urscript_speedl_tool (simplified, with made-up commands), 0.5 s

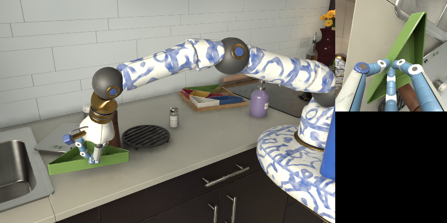R -218 419 685, -32 92 21, -34 -32 88, 0, tips 0 -10 145, 4 4 146, -6 3 146. Base. Camera 500, 0 38 92, 100 1 0

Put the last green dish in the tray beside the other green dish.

speedl(in_tool([0.007, -0.030, -0.205, 0.00, 0.00, 0.00]), a=5)
rq_move(197)
set_thumb([0.000, 0.000, 0.000])
set_index([0.000, 0.000, 0.000])
set_middle([0.000, 0.000, 0.000])
set_base([0.000, 0.000, 0.000])
